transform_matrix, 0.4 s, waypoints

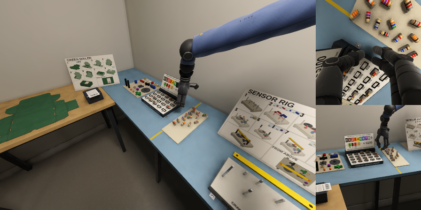R 761 -57 84, 8 -2 -100, -98 18 -8, 16, tips 0 -20 176, 15 19 178, -15 19 178. Camera 141 10 541, 77 13 -62, 16 -99 0
matrix: -0.179 -0.981 0.078 0.761 -0.984 0.178 -0.019 -0.057 0.004 -0.080 -0.997 0.084; gripper: 0.016; thumb: 0.000 -0.020 0.176; index: 0.015 0.019 0.178; middle: -0.015 0.019 0.178

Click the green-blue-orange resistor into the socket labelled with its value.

matrix: 0.324 -0.942 0.089 0.689 -0.946 -0.323 0.031 -0.122 0.000 -0.094 -0.996 0.067; thumb: 0.000 -0.020 0.177; index: 0.015 0.018 0.178; middle: -0.015 0.018 0.178
